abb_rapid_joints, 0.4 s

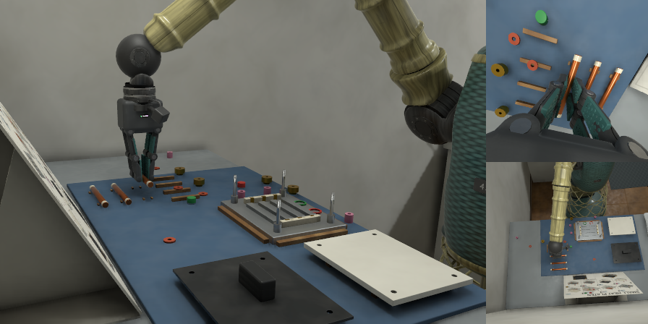R joints 145 7 -16 94 5 -51 -103, 761 -430 59, -1 1 -100, 99 -13 -1, 11. Torso joints 422. Base. Camera 1186 524 342, -56 -79 -24, -82 57 3
MoveAbsJ [144.9,7.4,-16.1,94.4,4.5,-50.6,-102.9], vmax, fine, tool0;
g_MoveTo 11.2;
Set_torso [422.4];
Set_base [0.0,0.0,0.0];

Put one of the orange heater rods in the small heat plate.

MoveAbsJ [146.1,7.1,-14.8,96.1,3.4,-50.0,-100.8], vmax, fine, tool0;
g_MoveTo 6.5;
Set_torso [421.6];
